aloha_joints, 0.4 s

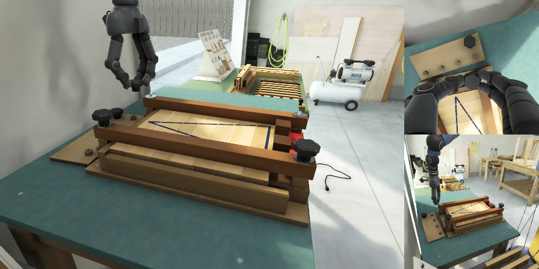R joints 99 16 -127 74 -58 16 -118, 921 -113 145, 2 0 -100, -4 -100 0, 28, tips 0 -26 176, 15 24 177, -15 27 178. Torso joints 852. Base. Camera 416 316 310, 49 -74 -46, -83 -55 1
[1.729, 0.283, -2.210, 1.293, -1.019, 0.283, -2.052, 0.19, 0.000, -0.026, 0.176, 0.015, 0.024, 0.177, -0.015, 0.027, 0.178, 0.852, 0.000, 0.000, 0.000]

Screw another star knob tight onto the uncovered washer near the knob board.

[1.759, 0.342, -2.225, 1.389, -1.005, 0.270, -2.454, 0.09, 0.000, -0.013, 0.171, 0.015, 0.015, 0.174, -0.015, 0.014, 0.174, 0.852, 0.000, 0.000, 0.000]
